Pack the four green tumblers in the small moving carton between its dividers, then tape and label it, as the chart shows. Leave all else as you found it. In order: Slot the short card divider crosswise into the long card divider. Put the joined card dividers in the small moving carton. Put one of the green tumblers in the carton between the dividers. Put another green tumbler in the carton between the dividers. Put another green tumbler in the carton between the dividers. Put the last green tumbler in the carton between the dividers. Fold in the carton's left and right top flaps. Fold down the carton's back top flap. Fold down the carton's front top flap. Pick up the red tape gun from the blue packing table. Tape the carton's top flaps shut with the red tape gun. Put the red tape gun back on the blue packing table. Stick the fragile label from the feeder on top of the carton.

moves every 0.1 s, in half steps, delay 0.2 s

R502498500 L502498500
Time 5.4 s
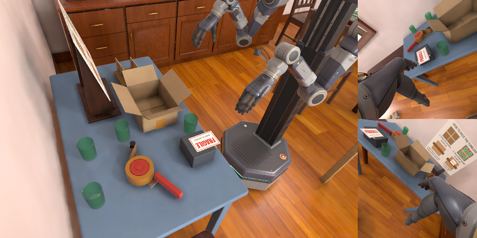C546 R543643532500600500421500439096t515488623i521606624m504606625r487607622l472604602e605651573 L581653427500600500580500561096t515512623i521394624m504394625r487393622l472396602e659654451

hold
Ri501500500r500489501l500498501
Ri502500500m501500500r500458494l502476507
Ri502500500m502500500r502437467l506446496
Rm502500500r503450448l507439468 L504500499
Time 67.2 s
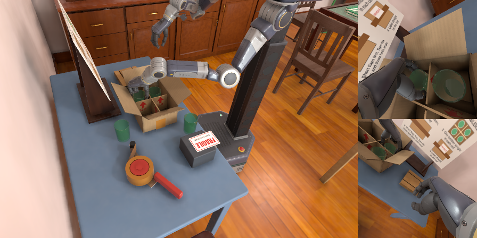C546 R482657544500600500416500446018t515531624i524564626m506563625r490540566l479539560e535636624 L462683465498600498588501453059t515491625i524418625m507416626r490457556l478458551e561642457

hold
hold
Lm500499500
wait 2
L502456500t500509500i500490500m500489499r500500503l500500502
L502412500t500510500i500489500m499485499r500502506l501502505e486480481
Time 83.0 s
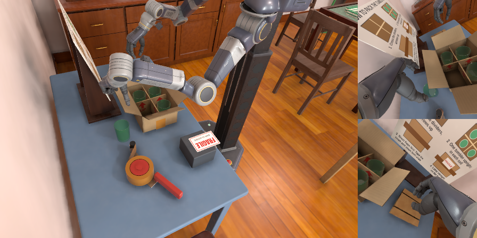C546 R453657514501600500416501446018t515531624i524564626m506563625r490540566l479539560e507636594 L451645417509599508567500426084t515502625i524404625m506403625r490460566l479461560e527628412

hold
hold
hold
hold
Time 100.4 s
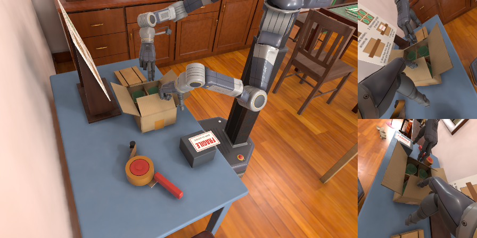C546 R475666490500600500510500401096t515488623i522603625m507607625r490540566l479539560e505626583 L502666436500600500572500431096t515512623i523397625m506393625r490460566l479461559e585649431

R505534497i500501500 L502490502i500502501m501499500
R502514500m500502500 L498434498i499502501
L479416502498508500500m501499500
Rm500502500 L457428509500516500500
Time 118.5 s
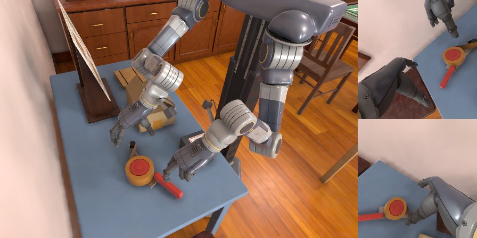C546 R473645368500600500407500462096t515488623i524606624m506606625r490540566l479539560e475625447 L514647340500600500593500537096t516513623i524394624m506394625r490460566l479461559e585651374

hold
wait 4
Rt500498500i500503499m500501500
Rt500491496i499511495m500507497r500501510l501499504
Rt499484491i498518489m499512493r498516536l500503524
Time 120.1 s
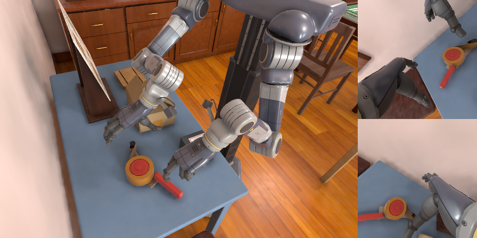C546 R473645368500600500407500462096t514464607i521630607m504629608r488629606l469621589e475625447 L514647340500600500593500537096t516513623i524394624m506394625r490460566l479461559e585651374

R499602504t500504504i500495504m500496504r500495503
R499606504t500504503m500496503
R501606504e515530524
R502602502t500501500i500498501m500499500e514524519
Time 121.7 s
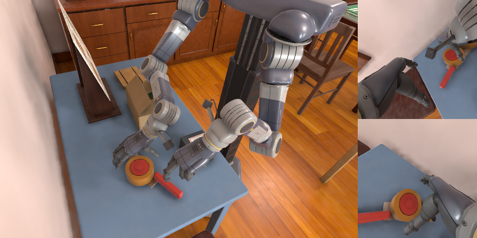C546 R473680368500600500407500462096t515472614i521621615m504622616r488622611l471619591e481637455 L514647340500600500593500537096t516513623i524394624m506394625r490460566l479461559e585651374

R502508502t500504503i500496503m500496503r500497503l500496504
R506530501t500503502i500497502m500498501r500496504
R510546502t500501500i500497502m500498501r500500501l500498502
R508546502500498500500t500501500i500498501m500499500r500498501l500499501
R504544503t500504501i500496502m500498501
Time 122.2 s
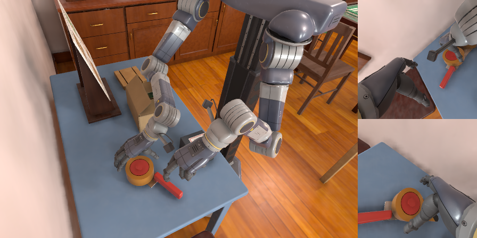C546 R474684368500600500407500462096t515475616i521618617m504619617r488619614l471615594e482638456 L514647340500600500593500537096t516513623i524394624m506394625r490460566l479461559e585651374

R501540504t500502501i500499500r500498501
R501530504t500502501i500498501
R502514502t500498500i500501500m500500501
Rt500501500i500500501m500501500
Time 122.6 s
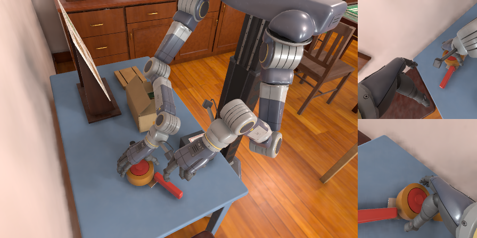C546 R474694368500600500408500461096t515477617i521616618m504618618r488618615l471615595e484640456 L514647340500600500593500537096t516513623i524394624m506394625r490460566l479461559e585651374

Rt500499500i500501500m500500501
R500498502i500501499
Rt500504503i500493504m500494504r500495503l500495504
Ri500494504
Ri500494503m500494503r500496503l500495504
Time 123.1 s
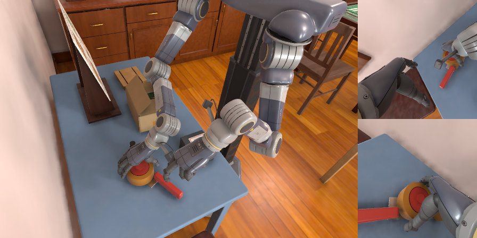C546 R474695368500600500408500461096t515477617i521616618m504618619r488618615l471615595e485640456 L514647340500600500593500537096t516513623i524394624m506394625r490460566l479461559e585651374

Rt500502501i500493504m500494503r500496503l501496503
Ri500498501m500494503r500496503l501493505
Rt500505503m500495502r500495503l500493504
Rt500502501m500495501r500494502
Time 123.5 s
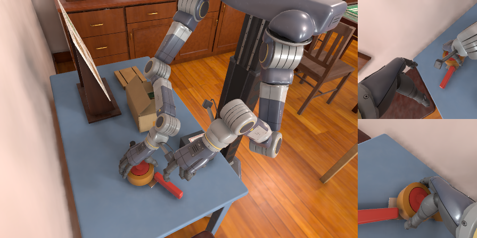C546 R474695368500600500408500461096t515482620i521609622m504611623r488613619l472608600e485640456 L514647340500600500593500537096t516513623i524394624m506394625r490460566l479461559e585651374

Rt500501500m500495500r500494501l500499501
Rm500499500r500495500l500501500
Rt501515505i500494502m500498500r500496500l500499501
Rt501515506
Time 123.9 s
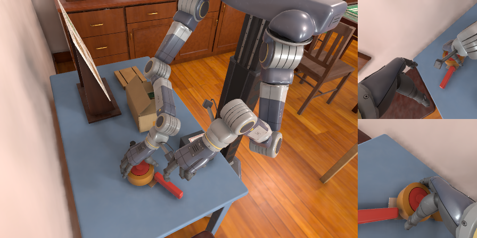C546 R474695368500600500408500461096t514480620i521610622m504605625r488605622l472602603e485640456 L514647340500600500593500537096t516513623i524394624m506394625r490460566l479461559e585651374

Rm500498501
Rt500510504i500493503m500495501r500498500
Rt499511503
Rt498512504i500490504m500494501
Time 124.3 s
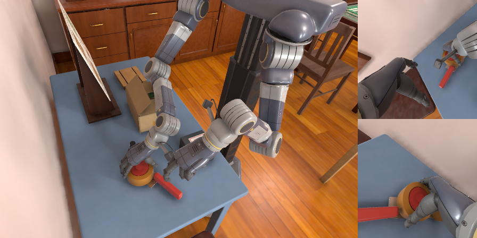C546 R474695368501600500408501461096t516484622i521610622m504607625r488602621l472601604e485640456 L514647340500600500593500537096t516513623i524394624m506394625r490460566l479461559e585651374

R503494505
R503474505
R500456502500496502500e484490499
R498450500500486502500t500513504
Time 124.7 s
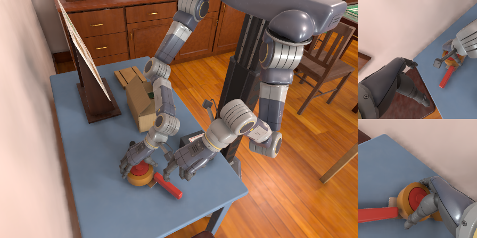C546 R474694368501600500408501462096t515482621i521611622m504605625r488601621l472601604e485640456 L514647340500600500593500537096t516513623i524394624m506394625r490460566l479461559e585651374

R496462499500476502500t500511503m500493500r500498501l500499500
R494478499500470500500t501510502i500496501l501497502
R494488501500466500500t501509502i500495502m500496500
R494494501500470500500t501498499i500497500m500496500r500496500l500503499
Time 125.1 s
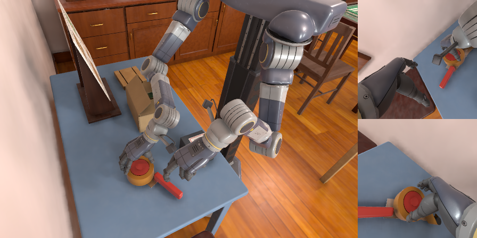C546 R474685367500600500413500450088t514497626i521601626m504599626r488600622l472600605e480639459 L514647340500600500593500537096t516513623i524394624m506394625r490460566l479461559e585651374

R498498502500484500500t500495498i500499499m500496500r500497499
R500498502i500503499m500496500r500497499l500499501
Rt500499499i500505498m500496500r500496500l500498501
R502498502500500500500t500502500i500505498m500495500r500495500
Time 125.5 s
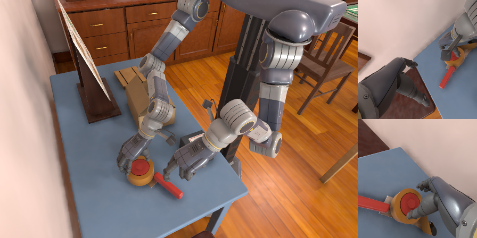C546 R473684367500600501423500436080t515499626i521594627m504595626r488596622l472601604e479639462 L514647340500600500593500537096t516513623i524394624m506394625r490460566l479461559e585651374

Rt500504500i500504498m500495500r500495500l500498501
Ri500509498m500495500r500495500l500499501
Rt500503500m500495500r500495500
Rt500503500m500495500r500495500l500497501
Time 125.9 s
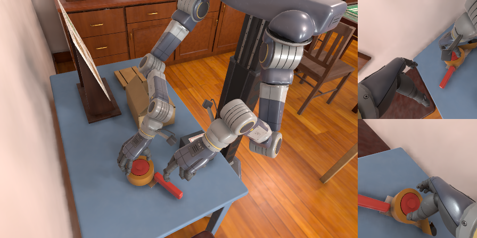C546 R473684367500600501424500436077t515500625i521595627m504589626r488591621l472599605e479639462 L514647340500600500593500537096t516513623i524394624m506394625r490460566l479461559e585651374

Rt500503500m500495500r500495500l500495502
Rm500495499r500495500l500495502
Rt500503500m500495500r500495500l500494501
Rt500503500m500495500r500495500l500495500
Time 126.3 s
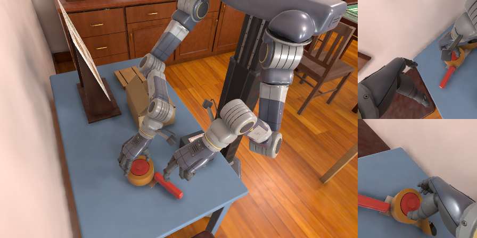C546 R473684367500600501424500436074t515503625i521602626m504583626r488585621l473592608e479639462 L514647340500600500593500537096t516513623i524394624m506394625r490460566l479461559e585651374

Rm500495500r500495500l500497500
Rt500503500m499495500r500495500l499501499
Rt500503500m499495500r500495500l499503498
Rt500503500m500495500r500495500l499504498
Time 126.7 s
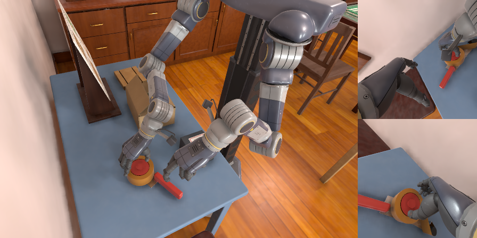C546 R473684367500600501423500436068t515507625i521602625m505577625r488578622l474583611e479639462 L514647340500600500593500537096t516513623i524394624m506394625r490460566l479461559e585651374

Rt500503500m500495500r500495500l499507498
Rt500504500m500495500r500495500l499508498
Rm500495500r499495500
Rt500504500m500495500r499495500
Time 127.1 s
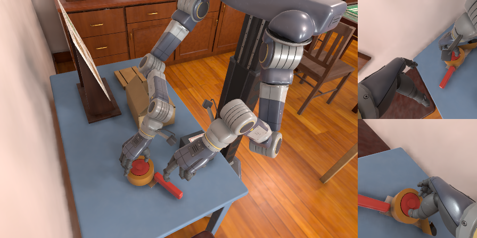C546 R473684367500600501423500436061t515510625i521602625m504570625r488572622l473583611e479639462 L514647340500600500593500537096t516513623i524394624m506394625r490460566l479461559e585651374

Rt500504500m500495500r500495500
Rt500504500m500495500r500495500
Rt500505500m500495500r500495500
Rm500495500r500495500
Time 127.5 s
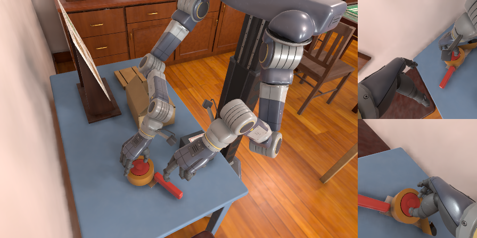C546 R473684367500600501423500436054t515514625i521602625m504564625r487566622l472590609e479639462 L514647340500600500593500537096t516513623i524394624m506394625r490460566l479461559e585651374

Rt500504500m500495500r500495500
Rt500505500m500495500r500495500
Rm500494500r500495500
Rt500505500m500494500r500495500
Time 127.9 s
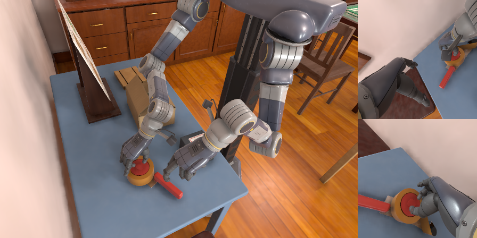C546 R473684367500600501423500436046t515519625i521602625m504558626r487560622l472590609e479639462 L514647340500600500593500537096t516513623i524394624m506394625r490460566l479461559e585651374

Rt500505500r500495500
Rt500505500r500496500
Rt500505500
Rt500505500
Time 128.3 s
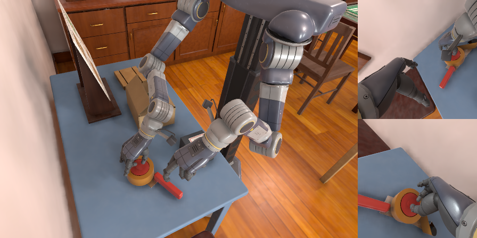C546 R473684367500600501423500436036t515526625i521602625m504551626r487553622l472590609e479639462 L514647340500600500593500537096t516513623i524394624m506394625r490460566l479461559e585651374

Rt499505500
Rt499505500
Rt500505500
Rt500505500
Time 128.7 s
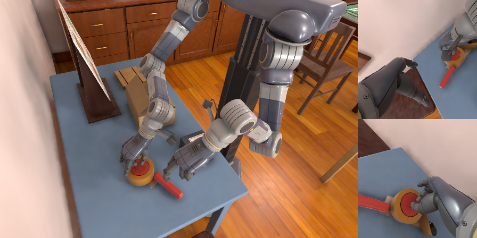C546 R473684367500600501423500436030t515531625i521602625m504550626r488551622l472590609e479639462 L514647340500600500593500537096t516513623i524394624m506394625r490460566l479461559e585651374

Rt500505500
Rt500505500
Rt500505500
Rt500504498i500499500m500499499r500507500
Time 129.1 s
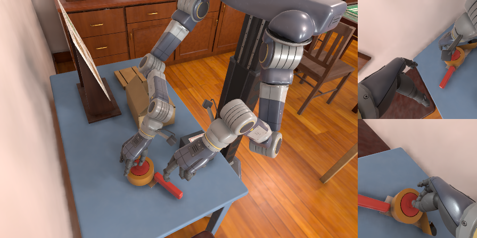C546 R473684367500600501423500436024t515537625i521602625m504550626r488551622l472590609e479639462 L514647340500600500593500537096t516513623i524394624m506394625r490460566l479461559e585651374

Rt501514494i500493502m500496498r500519500
Rt500502500i500499500m501500500r500505500l501497500
Ri500502498m500501500r500495500l501496500
Ri500503498r500494500l500496500
